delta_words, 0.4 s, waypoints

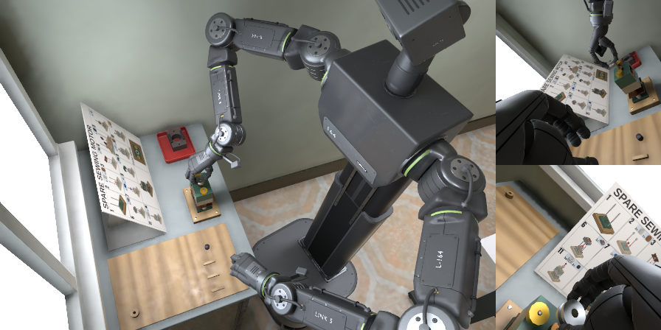R -71 1030 624, 0 100 0, -94 0 -35, 21, tips 13 22 104, 20 56 105, 5 56 105, -9 35 48, -18 34 43. L 61 963 319, -21 96 20, 69 29 -66, 19, tips 13 -23 105, 20 -55 106, 6 -55 105, -8 -34 55, -18 -33 50. Base. Camera 1220, 6 83 55, 100 -8 0

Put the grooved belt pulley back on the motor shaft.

R left 1 down 2 away 13 tipaway 0 close 15t501511498i500493498m500495498r500500500l500500499 L near 1 open 1t500501500i500500500m500500500l500500500 B500500500
